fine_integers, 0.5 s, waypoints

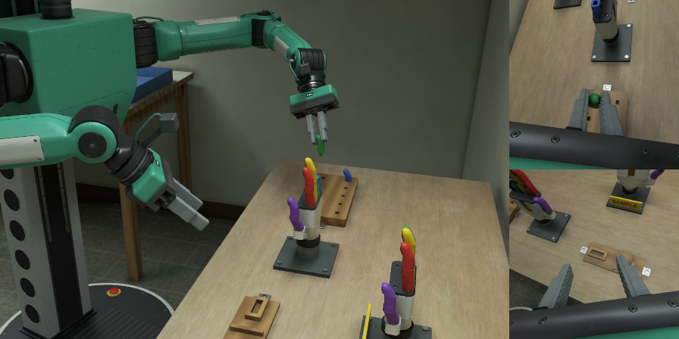R 663 -280 1007, 50 49 -71, 70 -71 0, 58. L 652 225 980, 43 -53 -73, -90 -23 -37, 15. Base. Camera 1161 -931 1431, -47 79 -39, 86 51 1
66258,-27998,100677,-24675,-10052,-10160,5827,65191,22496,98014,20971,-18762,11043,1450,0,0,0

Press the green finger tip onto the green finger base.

66251,-28052,100673,-24667,-10048,-10164,5827,70718,8595,102652,20968,-18764,11103,0,-3,-15,-3
